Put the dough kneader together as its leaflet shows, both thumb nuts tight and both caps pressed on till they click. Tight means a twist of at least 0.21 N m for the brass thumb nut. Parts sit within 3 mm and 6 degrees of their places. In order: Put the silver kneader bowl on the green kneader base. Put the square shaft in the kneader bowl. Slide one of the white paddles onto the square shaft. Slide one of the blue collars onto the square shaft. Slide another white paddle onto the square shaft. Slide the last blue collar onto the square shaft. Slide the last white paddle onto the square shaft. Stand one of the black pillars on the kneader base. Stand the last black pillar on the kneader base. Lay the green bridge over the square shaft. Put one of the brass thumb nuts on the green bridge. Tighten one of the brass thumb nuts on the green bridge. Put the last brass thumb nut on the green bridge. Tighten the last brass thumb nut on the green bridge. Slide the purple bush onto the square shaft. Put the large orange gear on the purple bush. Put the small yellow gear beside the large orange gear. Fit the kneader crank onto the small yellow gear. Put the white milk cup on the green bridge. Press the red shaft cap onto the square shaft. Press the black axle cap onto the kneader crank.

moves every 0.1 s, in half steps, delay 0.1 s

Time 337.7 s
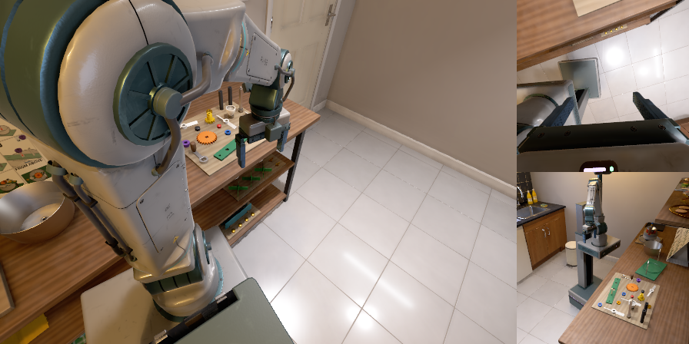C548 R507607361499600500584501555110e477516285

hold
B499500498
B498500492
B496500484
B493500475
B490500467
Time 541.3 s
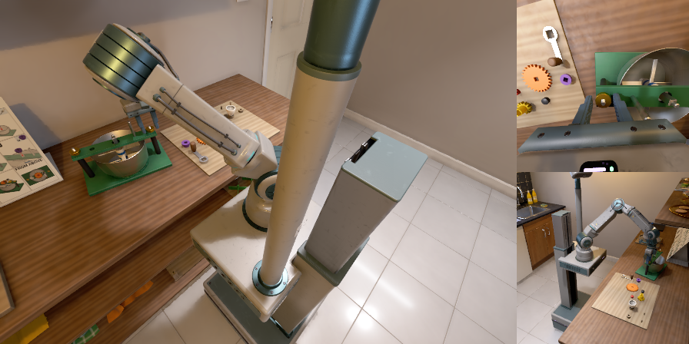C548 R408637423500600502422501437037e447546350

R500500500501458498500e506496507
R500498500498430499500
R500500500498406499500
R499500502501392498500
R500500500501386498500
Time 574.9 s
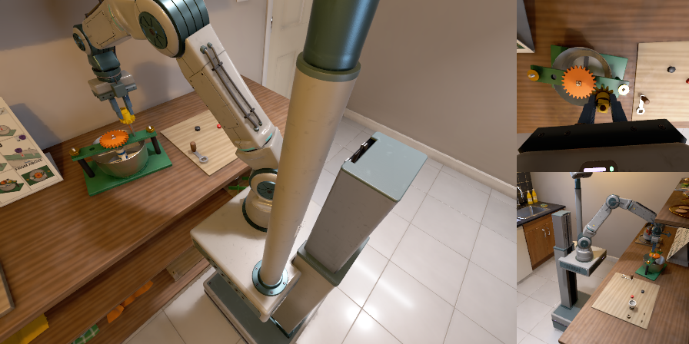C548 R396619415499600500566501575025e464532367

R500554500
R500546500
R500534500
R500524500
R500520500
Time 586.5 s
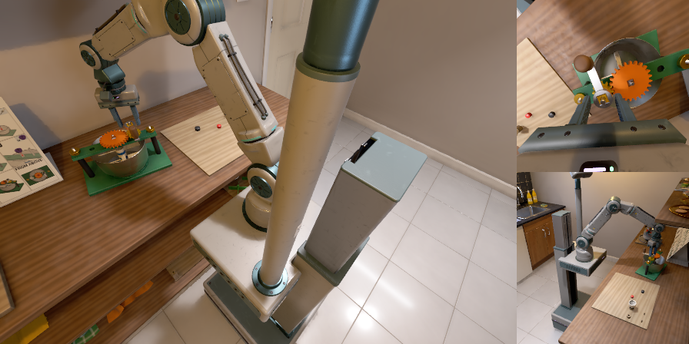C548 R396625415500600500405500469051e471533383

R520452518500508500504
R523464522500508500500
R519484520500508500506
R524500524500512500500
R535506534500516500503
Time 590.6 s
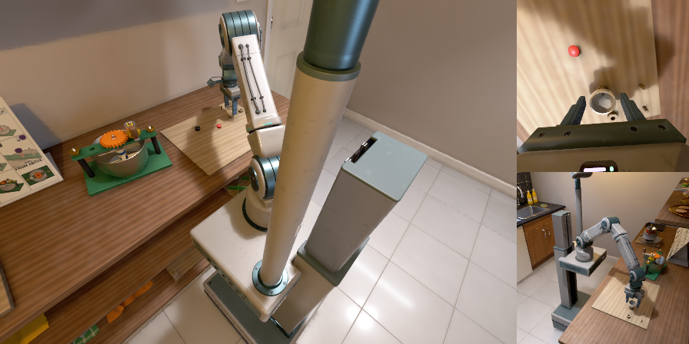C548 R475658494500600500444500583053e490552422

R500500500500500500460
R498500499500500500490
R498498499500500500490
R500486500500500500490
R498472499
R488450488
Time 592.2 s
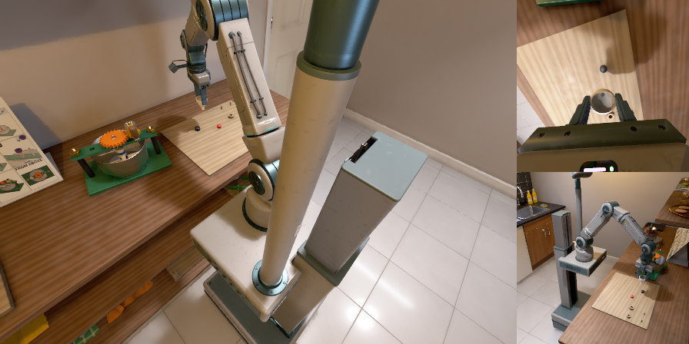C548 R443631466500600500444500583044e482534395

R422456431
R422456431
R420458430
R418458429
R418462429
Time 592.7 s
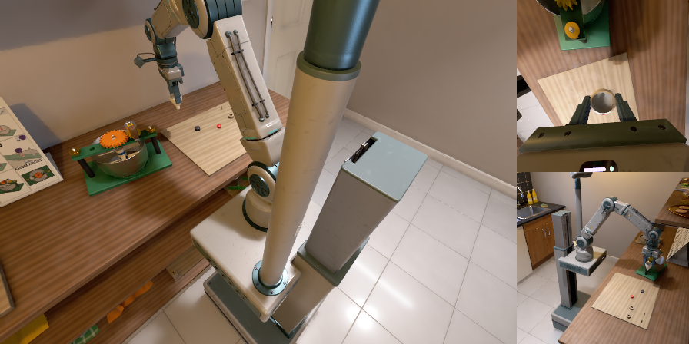C548 R423620447500600500444500583044e478530385

R418466429
R418468429
R417470426499500502500
R417472426e465510471
R416476425
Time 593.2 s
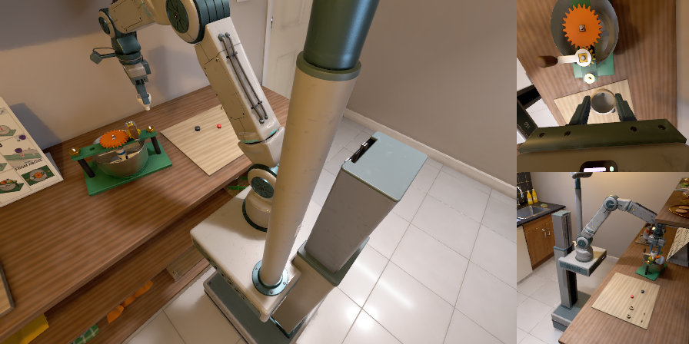C548 R402611428500600500443500582044e471531378

R416482425500500500500
R417498426
R417514426
R418532429
R421542432
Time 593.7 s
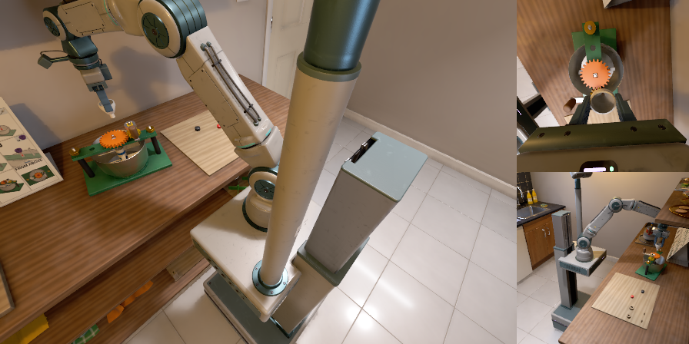C548 R381610409500600500444500583044e459538373

R429548438
R439544445
R460538464
R480528482
R494516495
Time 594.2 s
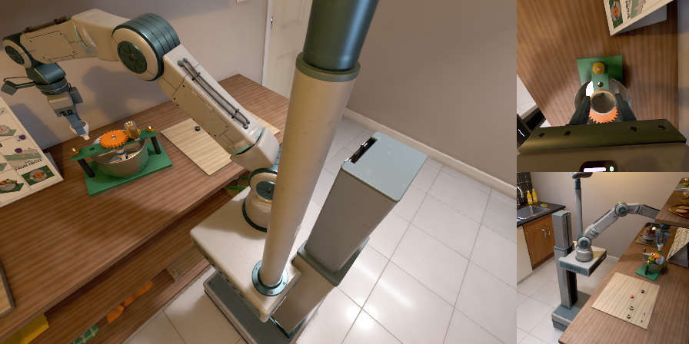C548 R366621396500600500444500583044e449546370

hold
hold
hold
R504508500
R509518500
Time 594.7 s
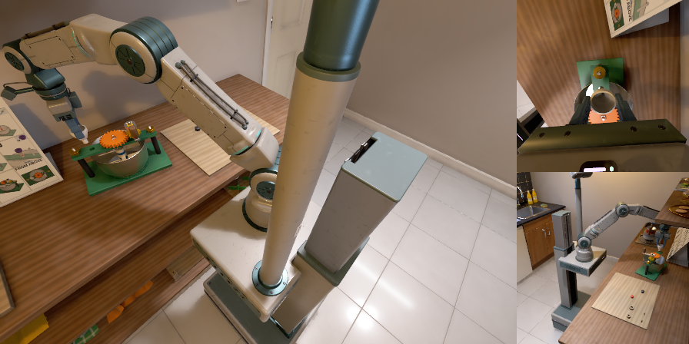C548 R366623395500600500444500583044e449547370

R509524500499500502500
R509522500
R506518501
R502514501
R500512500
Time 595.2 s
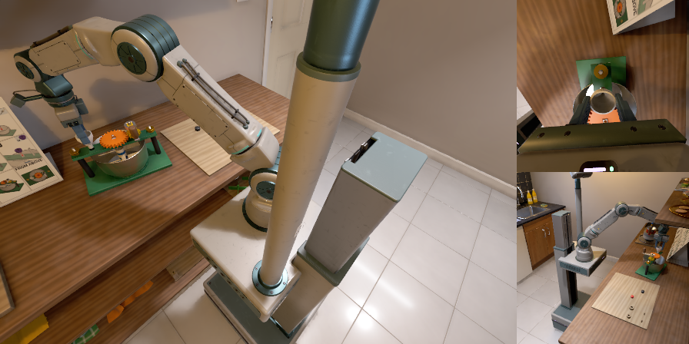C548 R368628395499600500444500583044e449546370

R500510500
R500506500
hold
hold
hold
R500506500
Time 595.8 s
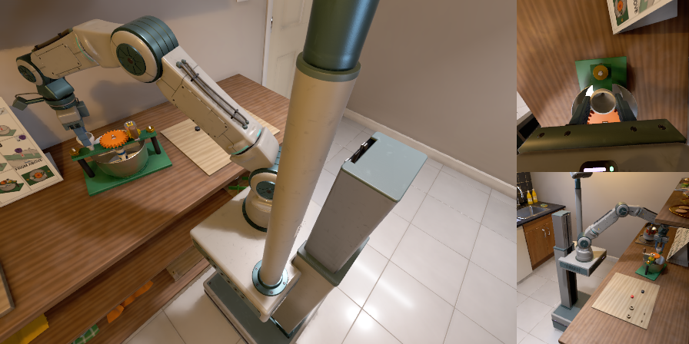C548 R368630395499600500444500583044e449546370

R500514500
R502518501
R502516501500500500514
R500510500500500500511
hold
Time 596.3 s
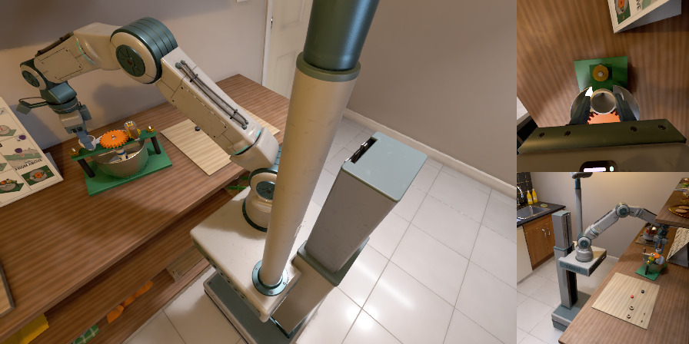C548 R368633395499600500444500583044e448547370

R500500500
hold
hold
R500498500
R500488500
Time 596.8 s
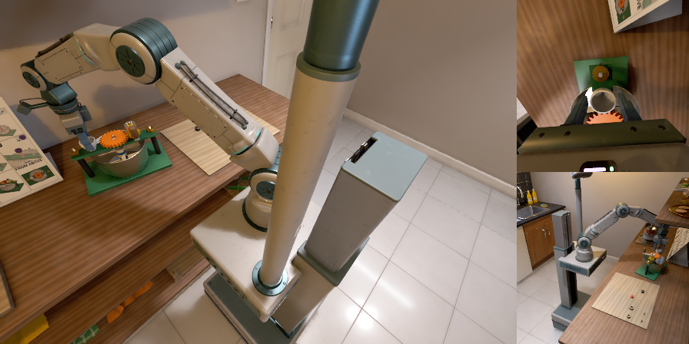C548 R368633395499600500444500583055e448547370

R504474502500502500497
R516454512500506500500
R534444527500510500495
R558448547500516500500
R576462560500522500495
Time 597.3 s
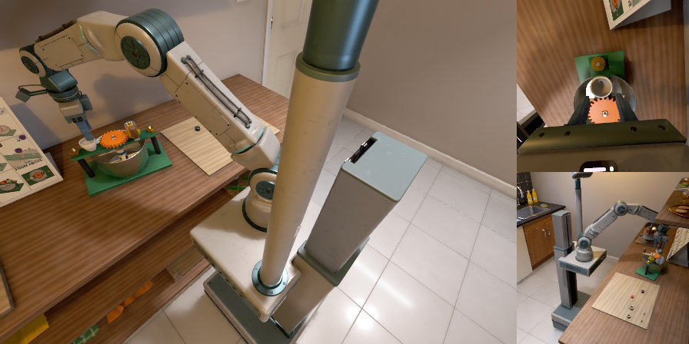C548 R374623400499600500449499586047e454541371

R586472567500526500500
R586476567500528500497e550464506
R586484566500528500500e544470505
R586494566499526497500
R587510569499526497500
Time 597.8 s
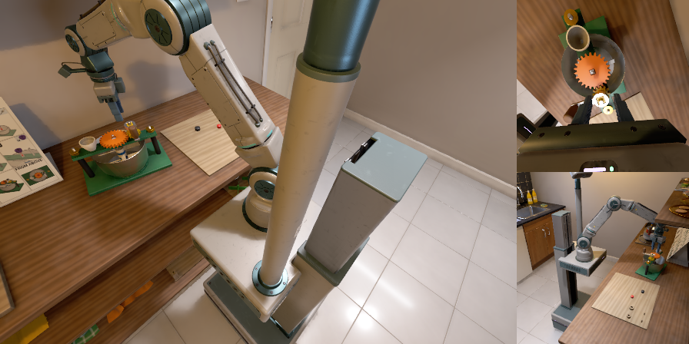C548 R396618418499600500471500596039e467532373

R585522568500526500500
R584532566500526500500
R583536563500526500500
R581540564501526498500
R581542564501524498500
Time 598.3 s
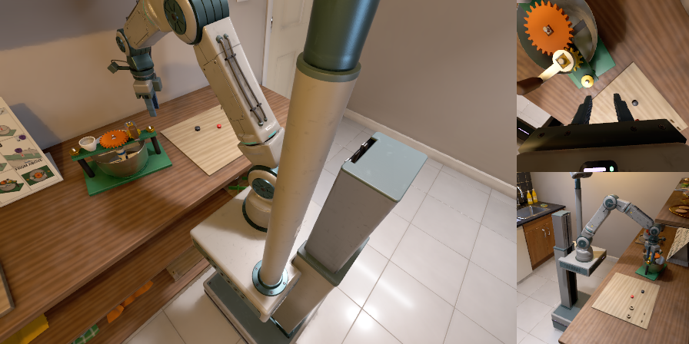C548 R417626435499600500494500600039e474530379

R579548563500524500500
R580550561500524500500
R578550560500524500500
R578550560500524500500
R580552561500524500500
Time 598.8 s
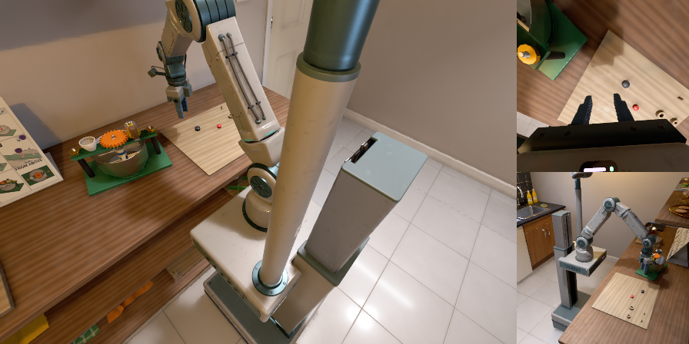C548 R437639451499600500516500599039e476533388

R580552561501524498500e498522543
R576552560501524498500e499526546
R574550559500524500500e504528548
R570546557500522500500
R564540552500520500500
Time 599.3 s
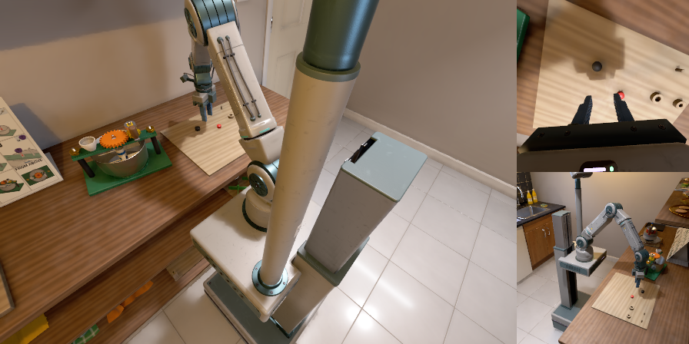C548 R456652467500600500536500593039e477539400

R546530535500514500500
R530520521500508500500
R513508510
hold
hold
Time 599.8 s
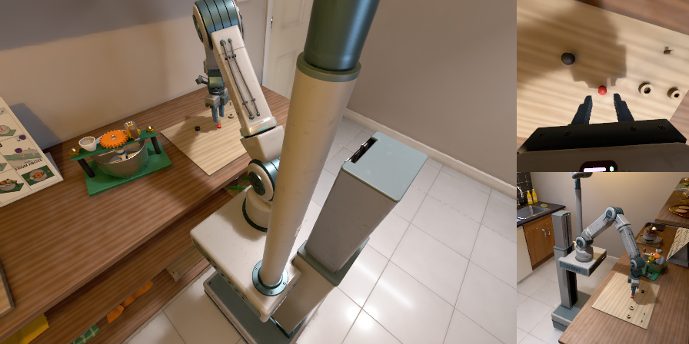C548 R463656472500600500543500590039e479543406

hold
R498510499
R498522499502502501500
R496540498
R498550499
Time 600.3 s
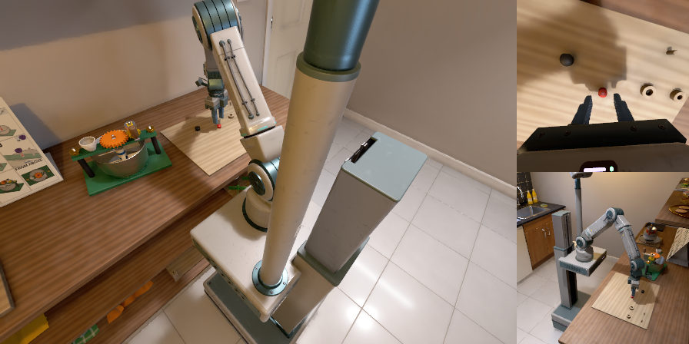C548 R463660472500600501543500590039e478544407

R498546499
R500532500
R501516498
hold
hold
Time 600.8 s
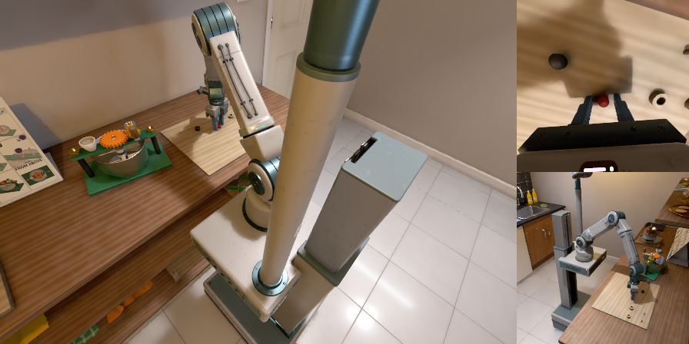C548 R463668472500600500543500590039e476548410

R500498500500500500461
hold
hold
hold
R500498500
R500488500
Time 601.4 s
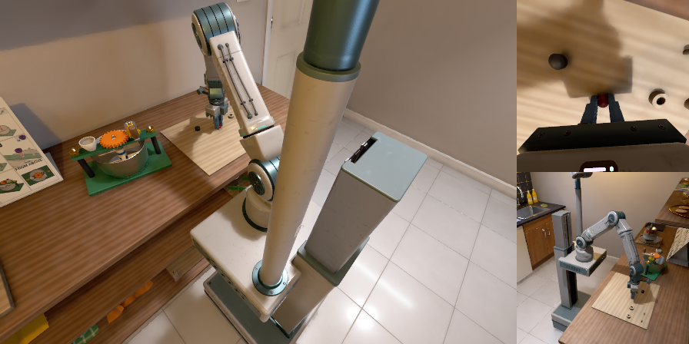C548 R462668472500600500543500590019e477548410

R495472496
R479452484
R460438468
R439436452
R426440441
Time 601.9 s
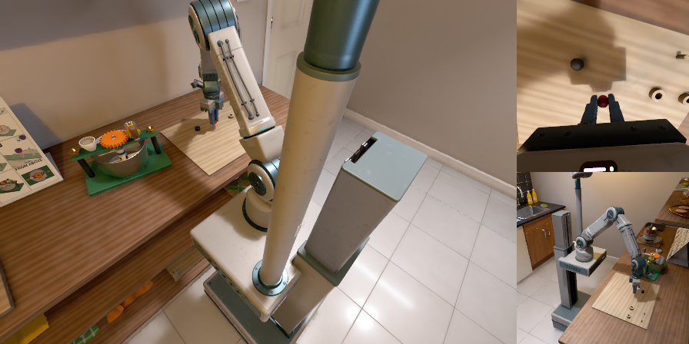C548 R455656466499600501543500590019e476541401

R419444436
R419444433e479474437
R418444435
R418446435
R418446435
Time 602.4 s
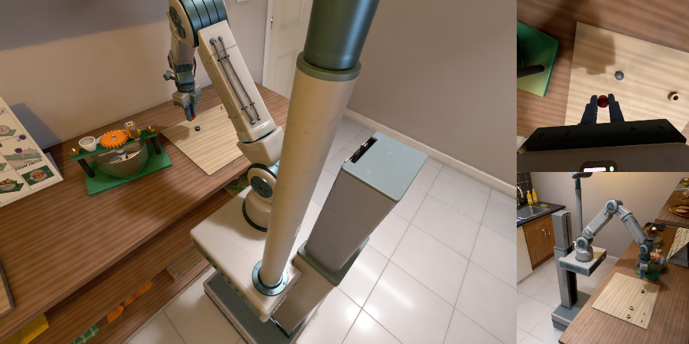C548 R434641449500600501543499590019e472534385

R419444436
R418444435
R418446435
R418446435
R419446436
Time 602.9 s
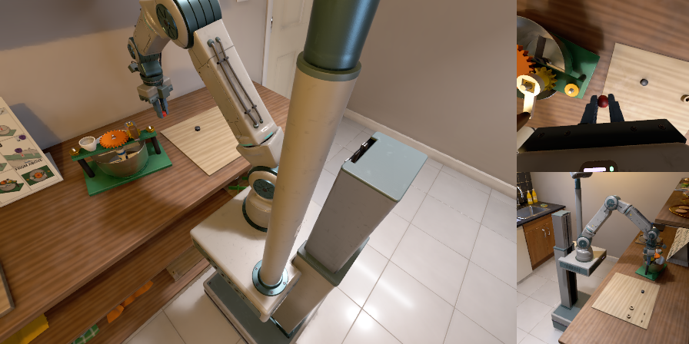C548 R414627432500600501543499590019e469531375

R419448433
R415456432
R411472430
R411488430
R418508435e452530475
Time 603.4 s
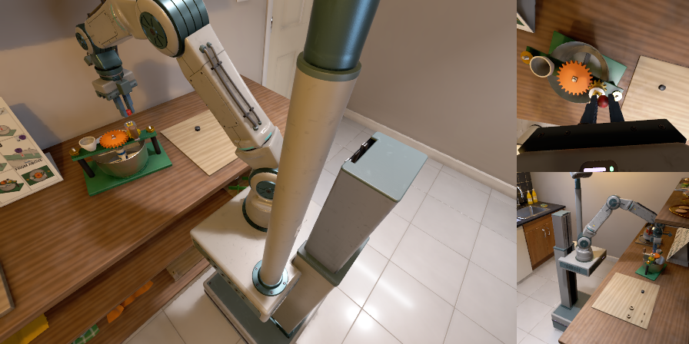C548 R392618414500600501543499590019e463534368

R429522445
R455532464
R479530484
R497518496
R500506500
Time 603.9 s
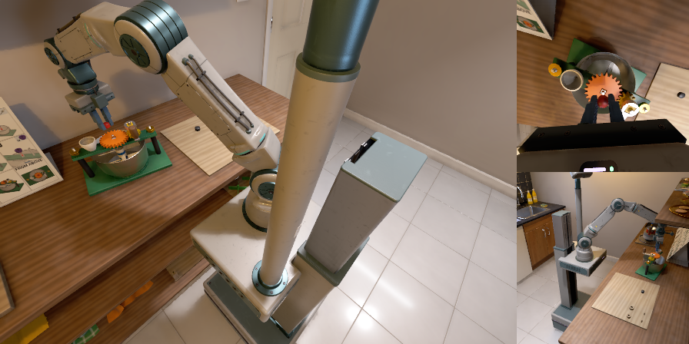C548 R382624406500600500543500590019e455539365

hold
hold
hold
R503510499
R505520498
R507526499497500501500
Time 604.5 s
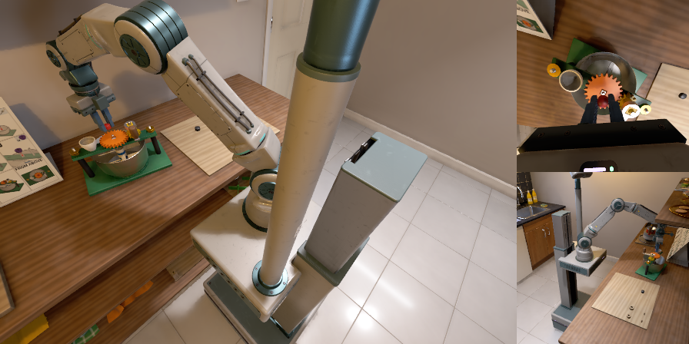C548 R382626406500600500543500590019e455539365

R507524499
R504522500
R501522498
R500520500
R500518500
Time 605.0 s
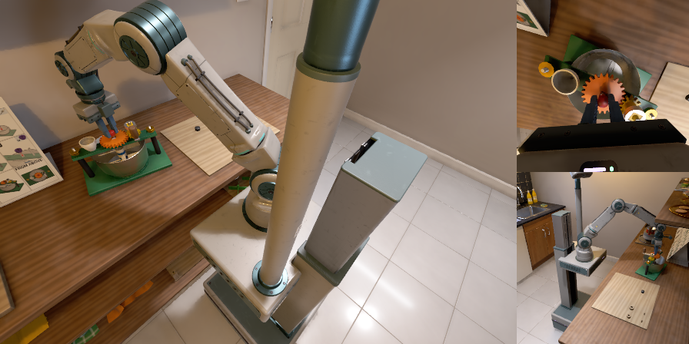C548 R383632406500600499543501590019e454540366

R500512500
hold
hold
hold
R500506500
R500512500
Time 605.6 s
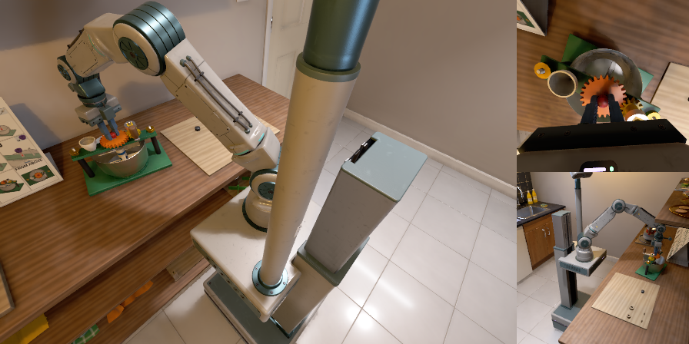C548 R383634406499600499543501590019e454541366

R500516500
R503522499
hold
hold
R501512498
R501504498
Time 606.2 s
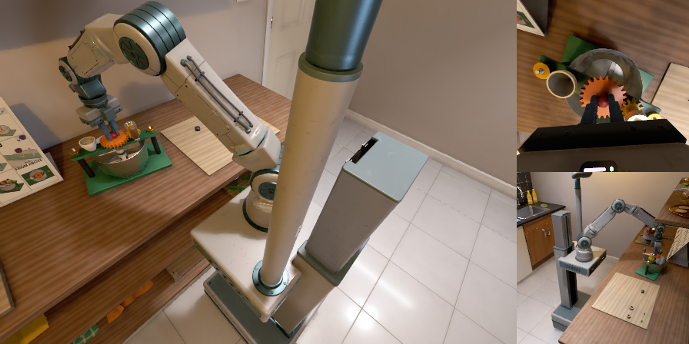C548 R383634406499600500543501590019e454541366

R501494498
R501488498
R501490498
R500498500
R500506500
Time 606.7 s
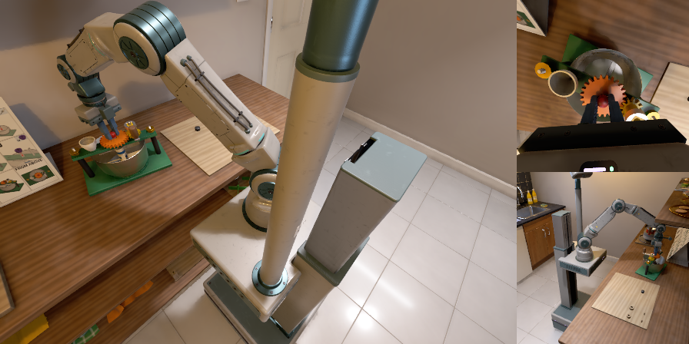C548 R383633406499600500543501590019e454540366

R501508498
hold
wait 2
R500500500
R497498501500500500514
R497498501500500500510
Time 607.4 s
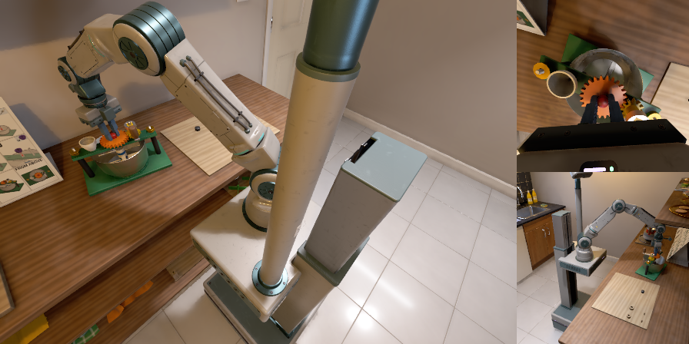C548 R383634406499600499543501590019e454541366

hold
hold
R502498501
R502488501
R502472501
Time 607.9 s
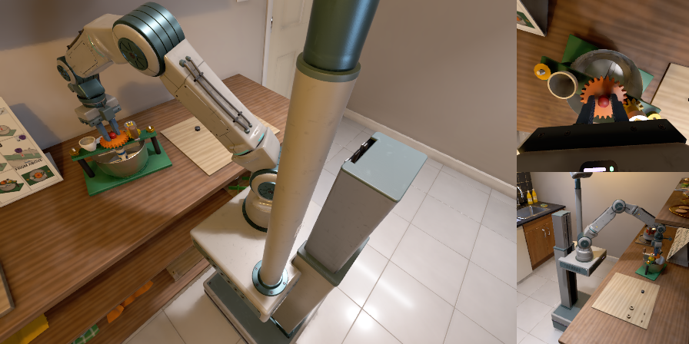C548 R383634406499600499543501590029e454541366

R503444504
R508426511500500500507
R532432535
R558454560500500500504
R574480578
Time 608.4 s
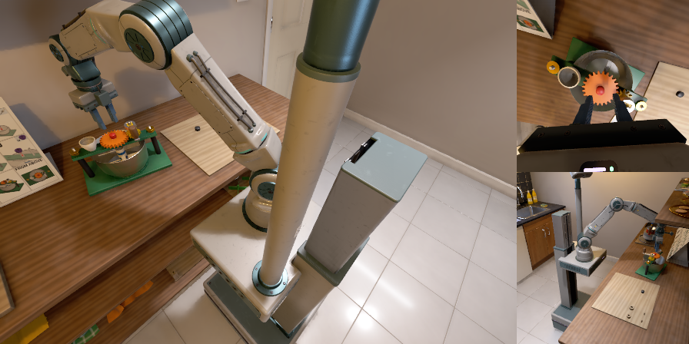C548 R387619410499600500543501590040e461535368

R577500582
R576522579501502498500
R575536577
R572548573e506504529
R568556571500500500503
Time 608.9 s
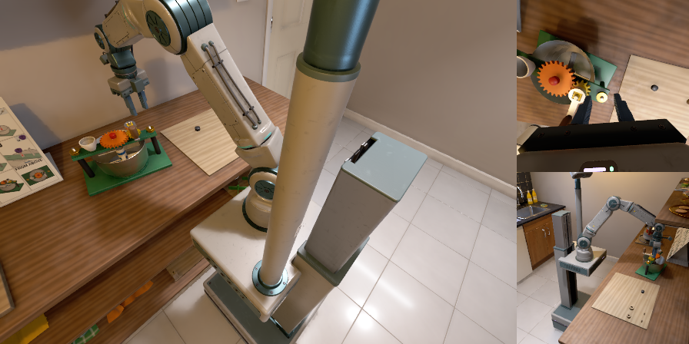C548 R406623431500600500544500590040e467533376

R566562571
R567562569
R567560569501502498500
R565560568
R565562570
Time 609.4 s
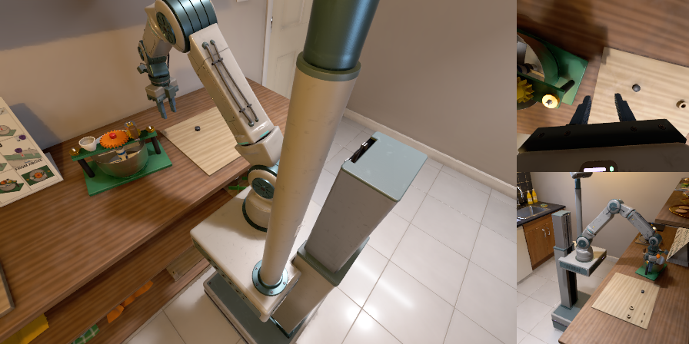C548 R423638449500600500545500589043e467538387

R565560568
R562558562
R551554552
R532544535
R518532519
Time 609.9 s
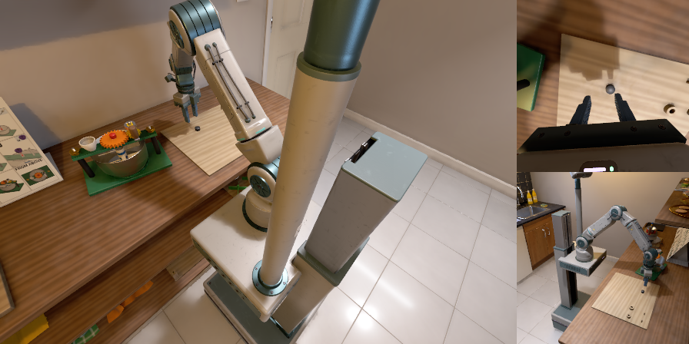C548 R438653464500600500545500589043e468545400

R506516505
hold
hold
R500500500
R500502500
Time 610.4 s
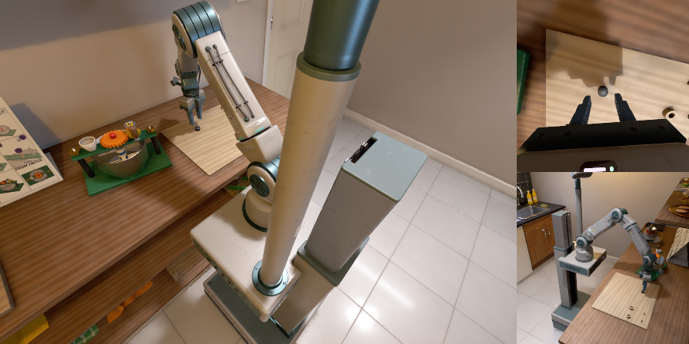C548 R439656466500600500545500589043e468546401

R500510500500502500500
R500522500
R500540500
R500550500e482526514
R500544500
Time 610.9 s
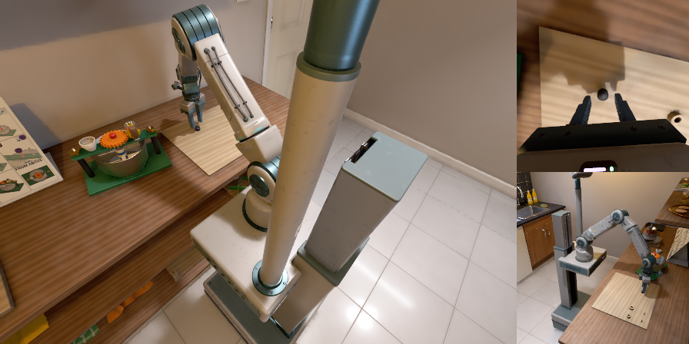C548 R439664466500600500546500589043e466549403

R500532500
hold
R500506500
hold
R500500500500500500460
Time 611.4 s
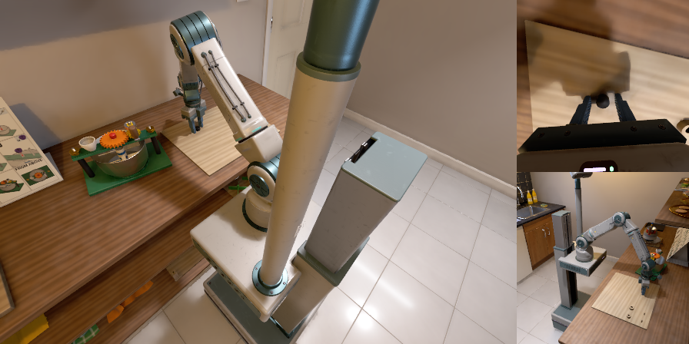C548 R439668466500600500546500589043e464552405

R500500500500500500460
R500500500500500500474
hold
R500492500
R498480499
R492460489
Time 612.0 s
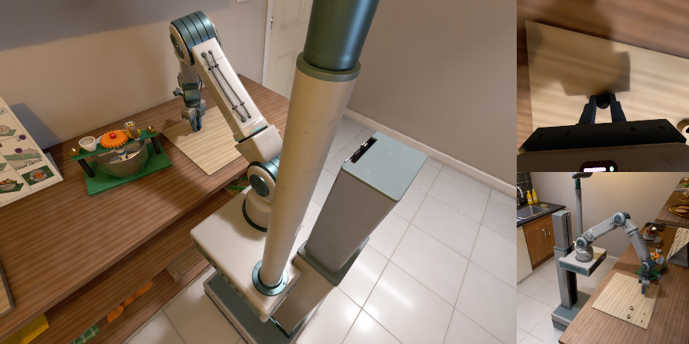C548 R439667466500600500546500589023e465551404

R477440474
R461426455
R447424442
R441428433500500500500
R437430431
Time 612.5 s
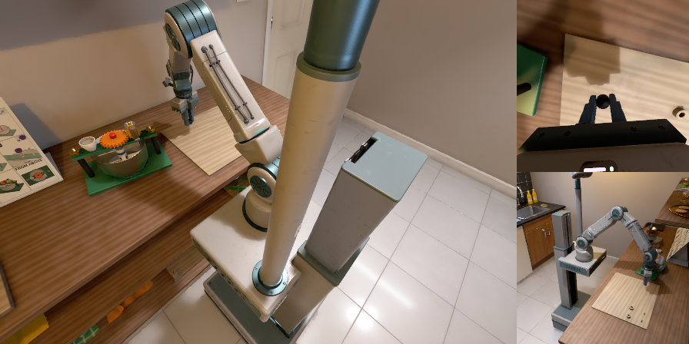C548 R430651456500600500546500589023e466541391

R437428431
R437428431
R437428431
R438430429
R435430430
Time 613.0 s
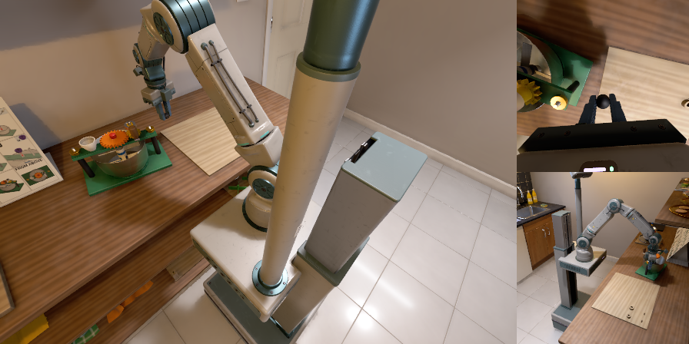C548 R414632438500600500546500589023e467534378

R436432428e494490455
R435440430
R435452430
R447470442
R462484458
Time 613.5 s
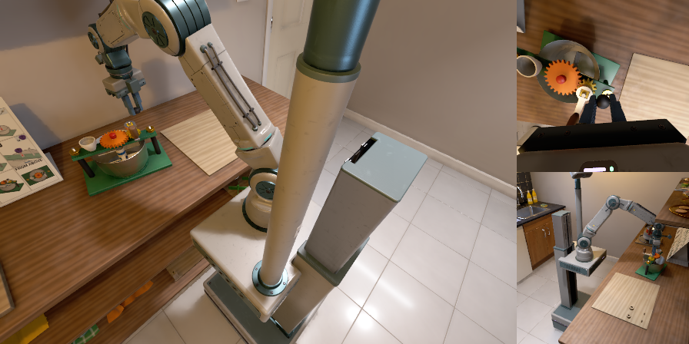C548 R398617420500600500546500589023e465533368

R478494476
R492498489
hold
R502500501
hold
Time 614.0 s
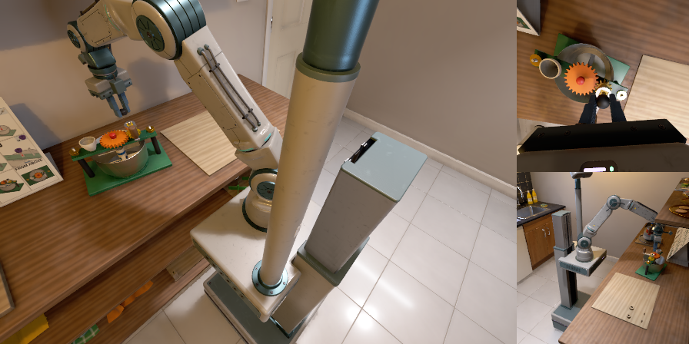C548 R394616415500600500546500589023e464533367

hold
R503510499
R508518497498500499500
R509524495496500498500
R508524497
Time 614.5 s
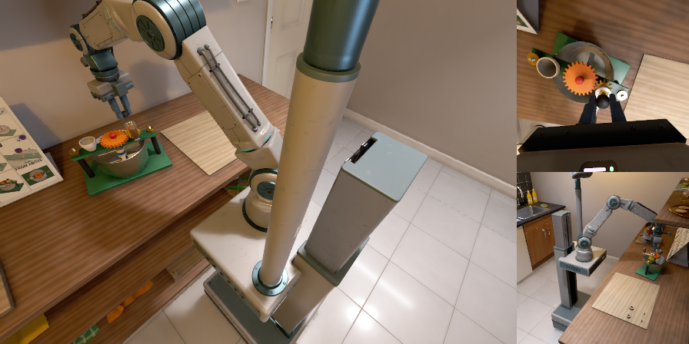C548 R395619415501600499546501589023e464533368

R505524498498500499500
R503520499
R502520501
R500518500
R500512500
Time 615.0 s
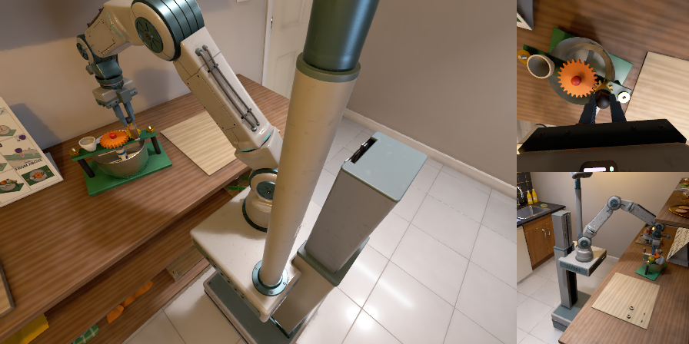C548 R396624415501600498546501589023e463534368

hold
hold
hold
R500506500
R500512500
R500516500
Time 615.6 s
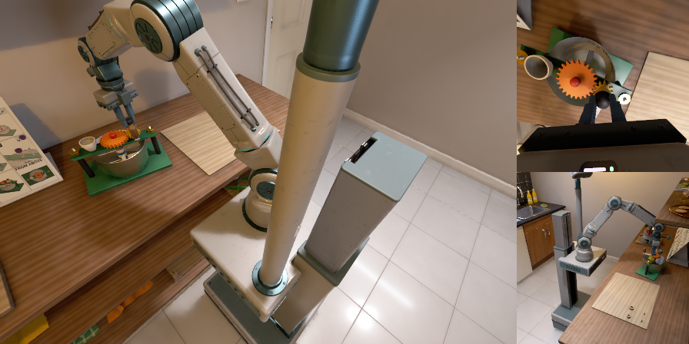C548 R396626415501600498546501589023e462535368

R500522500
hold
hold
R503514499
R503506499
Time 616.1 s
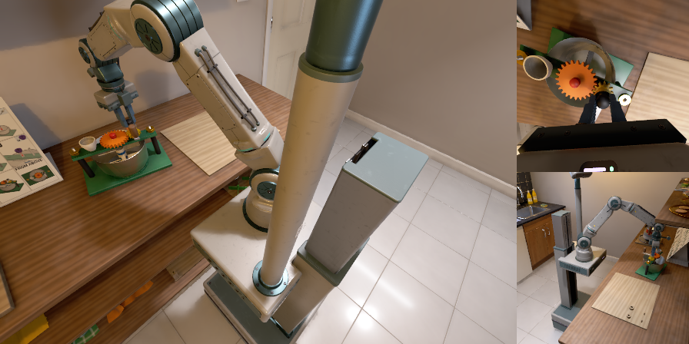C548 R396626415500600499546501589023e462535368

R503500499
R503494499
hold
hold
R503492499500500500515
